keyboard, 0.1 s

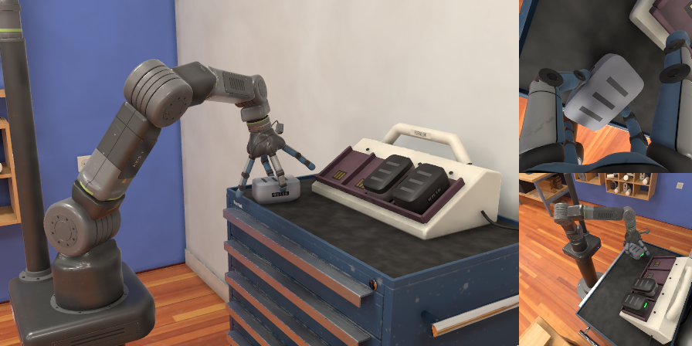R 42 397 1409, 28 96 8, 28 0 -96, 66, tips 0 -40 146, 103 0 139, -1 43 146, -105 0 137. Camera 1407, 0 25 97, 100 1 0

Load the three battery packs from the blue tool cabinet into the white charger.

> d11 r17 w2 i1 q1 l2 x15 index -3 0 2 ring 1 0 2
